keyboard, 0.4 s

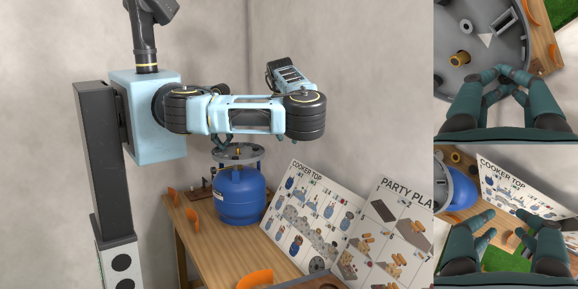R 215 346 1121, 18 96 21, 76 0 -65, 32, tips 19 -24 131, 19 24 131, -19 24 131, -19 -24 131. L -2 472 1434, 0 100 0, -97 0 26, 0, tips 19 -1 127, 19 -8 133, -19 -2 129, -19 6 132. Base. Camera 1466, -2 31 95, 100 5 0

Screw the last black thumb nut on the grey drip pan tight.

R> x1 L> a1 e49
